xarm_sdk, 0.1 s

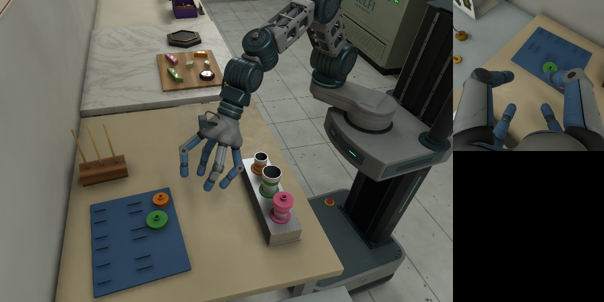R 662 128 143, 49 35 -80, -9 -89 -44, 82, tips 0 -50 157, 50 0 157, 0 51 158, -51 0 157. Base. Camera 816 672 735, -27 -70 -67, -94 34 2
arm.set_servo_cartesian([662.5, 128.1, 142.8, -151.2, -24.0, -18.1])
arm.set_gripper_position(435)
arm.move_thumb(0.0, -50.3, 157.4)
arm.move_index(49.9, 0.0, 157.4)
arm.move_middle(0.0, 50.7, 157.6)
arm.move_ring(-50.5, 0.0, 157.2)
base.move(0.0, 0.0, 0.0)

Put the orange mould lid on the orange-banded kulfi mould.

arm.set_servo_cartesian([708.1, 100.6, 127.3, -152.9, -23.5, -26.9])
arm.move_thumb(0.0, -49.8, 157.4)
arm.move_index(49.6, 0.0, 157.3)
arm.move_middle(0.0, 51.0, 157.6)
arm.move_ring(-51.0, 0.0, 157.2)
base.move(0.1, 0.0, 0.0)
